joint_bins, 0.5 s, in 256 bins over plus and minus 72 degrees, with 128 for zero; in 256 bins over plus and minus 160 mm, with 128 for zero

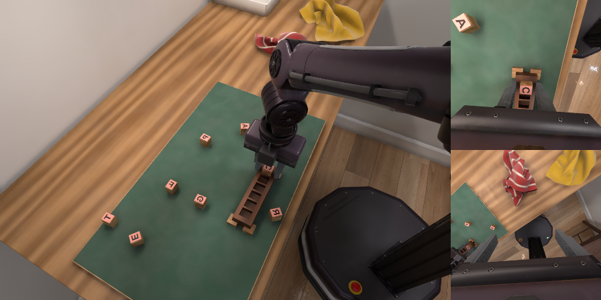R joints 162 -9 -134 83 -28 76 -161, 438 70 341, 0 0 -100, 0 -100 0, 110. L joints 27 128 -50 137 -55 11 -124, 244 431 50, 0 0 -100, -87 -50 0, 36. Torso joints 632. Base. Camera 5 696 604, 49 -31 -82, -53 -85 0

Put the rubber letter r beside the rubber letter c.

128 128 128 128 128 128 128 255 130 130 129 129 127 131 129 102 128 128 128 128
